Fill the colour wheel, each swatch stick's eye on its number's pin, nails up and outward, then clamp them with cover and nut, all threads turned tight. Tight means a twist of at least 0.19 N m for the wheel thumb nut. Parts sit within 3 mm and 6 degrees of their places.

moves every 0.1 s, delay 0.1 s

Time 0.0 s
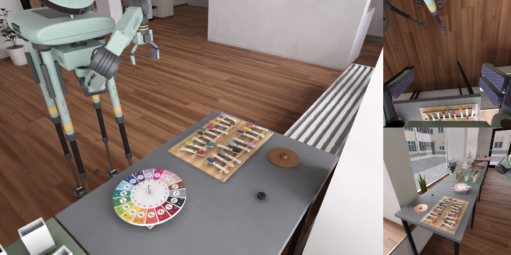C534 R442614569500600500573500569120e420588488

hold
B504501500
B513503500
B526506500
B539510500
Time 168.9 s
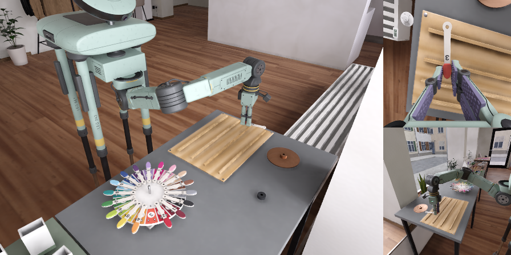C534 R559656496501600500460500408016e481605449

R464497444500473501500
R463497444500472501500
R462496443500472501500
R462497443499471501500
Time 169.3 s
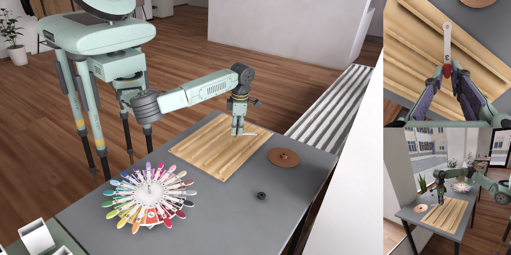C534 R544654473501600500496501400016e462608437

R463497444499471500500e453508487
R464497444500472500500e453501492
R462496442500472501500
R462497443499472501500e458496499
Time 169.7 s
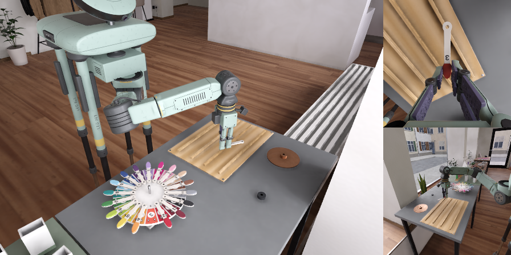C534 R529653449501600501536500407016e442611431

R463498444499471500500e460496501
R463497443499471500500e465501501
R463496443500471500500e469498503
R463497444500472501500e473497504
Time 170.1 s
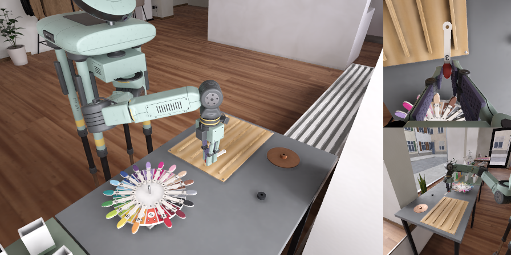C534 R513651426501600500570500428016e425611431

R463496444499472501500e478501503
R463497443499471500500e483506501
R463498443499471500500e485496504
R463497444499472500500e491494503
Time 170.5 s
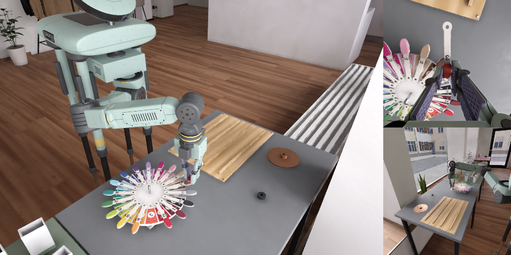C534 R498650402500600501592500461016e415612432

R464496445499472500500e496499501
R464499445499474500500
R469503451499478501500
R474506459499483501500
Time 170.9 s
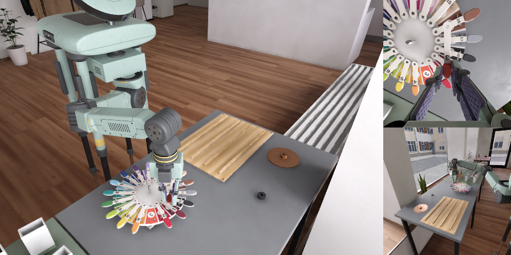C534 R483649380501600501600499499016e413611433

R479509466499488501500
R486510477499493500500
R492510486
R497508494
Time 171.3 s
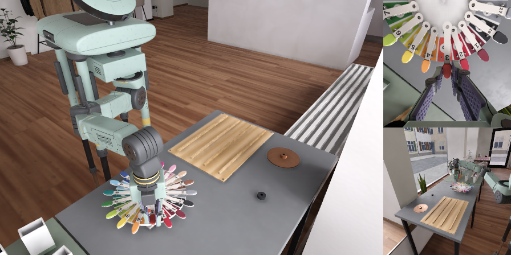C534 R473652365500600501599500516016e416614431

R499505498
hold
hold
R501500500
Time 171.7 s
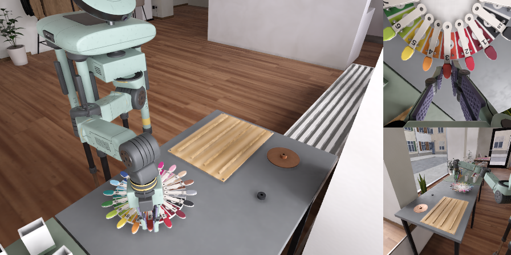C534 R472654364500600500599500517016e416615431

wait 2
R500501500
R501502501500499500500
R501504501
R502505501
R501506501
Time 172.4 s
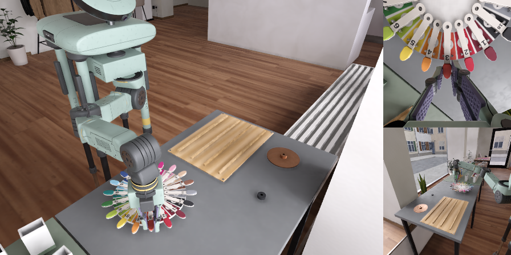C534 R473655364500600500598500518016e416615431

R501506501
R500505501
R500503500500500500510
R500502500500500500506
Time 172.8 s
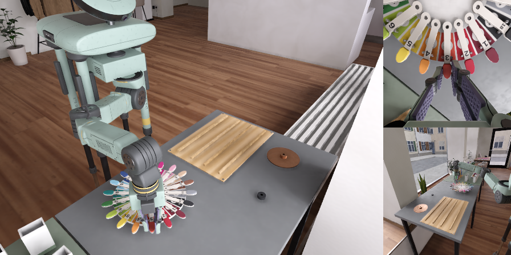C534 R473657364500600500598500518016e415616431

hold
hold
hold
hold
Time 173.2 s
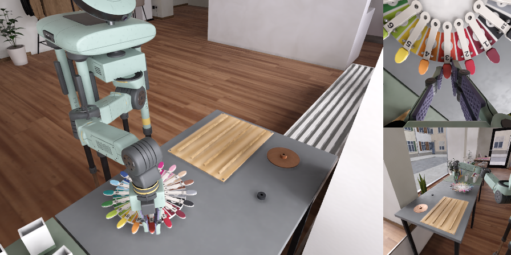C534 R473658364500600500598500518017e415617431

hold
hold
R500498500
R500496500
R501492500
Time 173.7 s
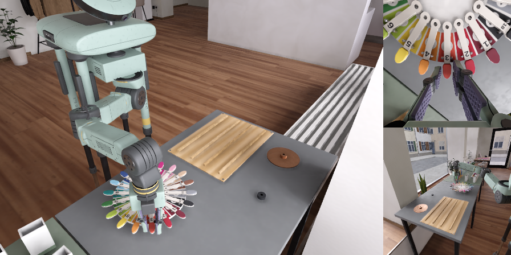C534 R473658364500600500598500518023e415617431

R502489501
R506486505
R512484509500500500516
R523485517
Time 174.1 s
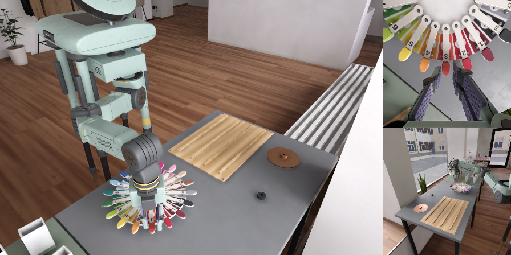C534 R474654365500600500598500518023e416615431

R533489525
R543494533
R548498537
R552502540500500500500
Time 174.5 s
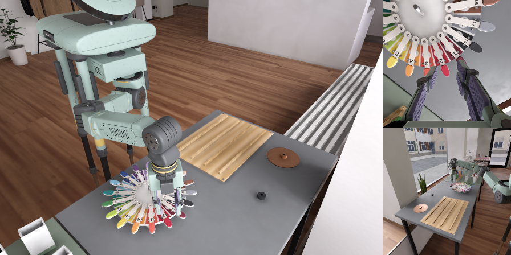C534 R486649374500600500598500518039e420612431

R555504542
R556505542
R555505541
R556505543
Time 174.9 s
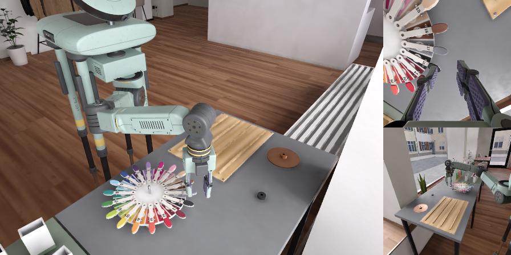C534 R508650391500600500598501518039e430611431

R555505542
R555504542
R555504541
R556505543
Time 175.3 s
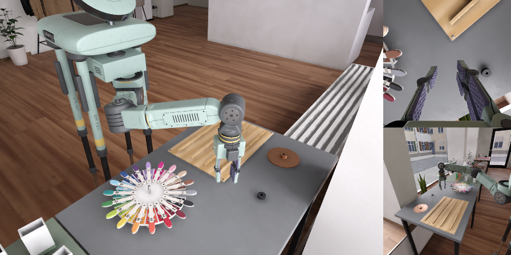C534 R531652408499600500598501518039e446611432

R554505541
R555505542
R556505542
R555505542
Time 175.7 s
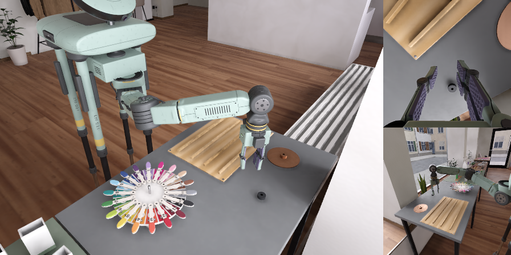C534 R554654426499600500598501518039e466612438

R555505542
R552505539
R549507537
R542509532
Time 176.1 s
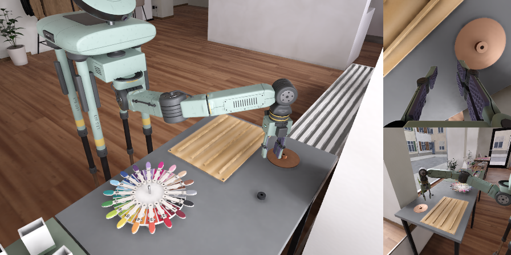C534 R576656443499600500598501518039e488613451

R535511526
R524512517
R515511511
R507508504
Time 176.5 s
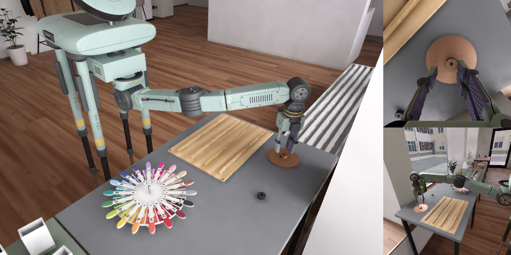C534 R590660454499600500598501518039e503616466

R502504501
hold
hold
hold
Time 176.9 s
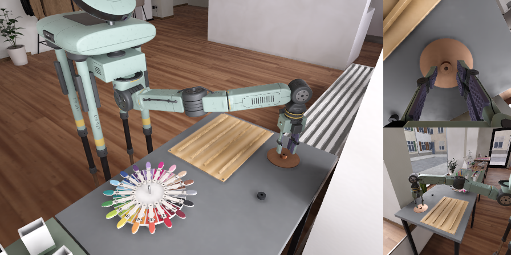C534 R592663456500600500598500518039e504617467

R500502499
R500504499
R499507498
R499510498
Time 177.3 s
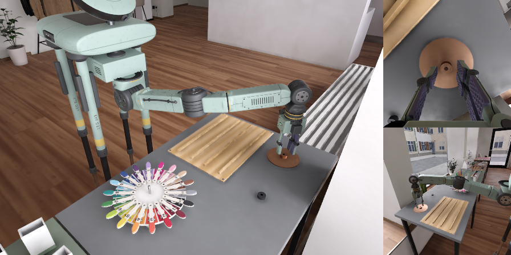C534 R592664455500600500598500518039e504618467

R499511499
R500510500
R500507500
R500504500
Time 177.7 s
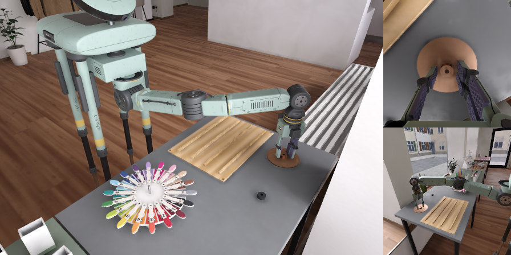C534 R592668455500600500598500518039e503620465

R500502500
hold
R500500499500500500480
hold
